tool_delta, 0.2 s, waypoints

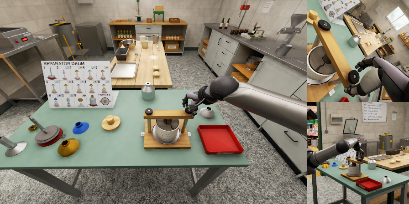R 158 363 358, 0 100 0, -28 0 96, 51, tips 13 7 105, 20 70 105, 5 71 105, -8 34 55. Base. Camera 554, 0 66 75, 100 0 0

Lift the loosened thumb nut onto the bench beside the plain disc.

R500500500500500500492t500504500i500495500m500495500r500500500 B500500500
